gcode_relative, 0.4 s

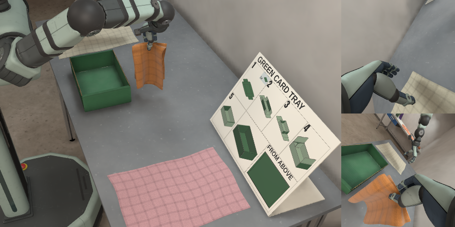R 504 -96 219, 0 0 -100, -5 100 0, 0, tips 17 33 104, 18 46 105, 3 41 106, -11 39 102. L 465 300 147, 1 0 -100, -98 17 -1, 70, tips 12 2 104, 18 -81 105, 4 -80 105, -10 -82 102. Base. Camera 187 -1219 982, 25 69 -68, 95 -32 2

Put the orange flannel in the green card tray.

T1 G91 G1 X-28.6 Y-38.8 Z-7.4 A0.1 B-0.1 C1.0 S0.0
T2 G91 G1 X0.0 Y-0.3 Z0.1 A0.0 B0.0 C0.0 S70.4
